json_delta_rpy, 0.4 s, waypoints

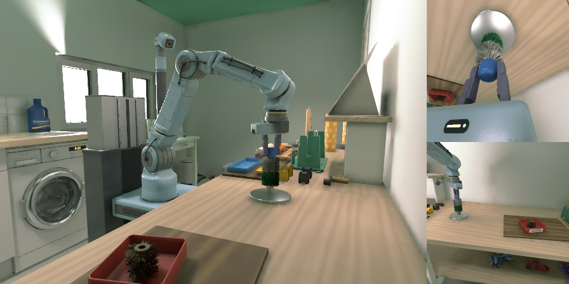R 564 -64 969, 0 0 -100, 68 73 0, 31. Camera 748 -856 1091, -45 89 -12, 89 45 0

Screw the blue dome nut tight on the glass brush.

{"arm": {"position": {"x": 5.2, "y": -12.3, "z": -1.0}, "rotation": {"roll": -0.1, "pitch": -0.3, "yaw": -50.8}, "grip": 0.00}}
